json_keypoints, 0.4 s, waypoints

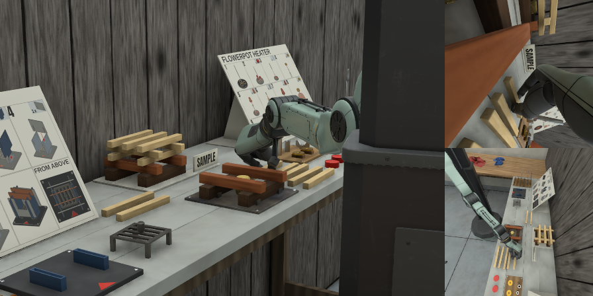R 742 434 18, 69 -17 -71, 24 97 1, 3, tips 19 40 149, 21 72 151, 8 52 90, -13 48 80. Base. Camera -994 29 488, 93 28 -23, 29 -96 0
{"arm": {"points": [659.5, 453.7, 102.7, 739.4, 422.7, 17.8, 744.8, 444.9, 18.0], "thumb": [19.3, 39.9, 149.2], "index": [21.1, 71.6, 151.4], "middle": [7.7, 52.2, 89.7], "ring": [-13.3, 48.3, 79.6]}, "base": [0.0, 0.0, 0.000]}

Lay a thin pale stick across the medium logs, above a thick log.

{"arm": {"points": [659.9, 453.8, 105.8, 739.8, 423.8, 20.9, 744.7, 443.7, 20.9], "thumb": [21.4, 61.0, 141.7], "index": [24.8, 50.1, 142.5], "middle": [7.7, 52.3, 84.5], "ring": [-13.3, 48.6, 74.9]}, "base": [0.1, 0.0, -0.001]}
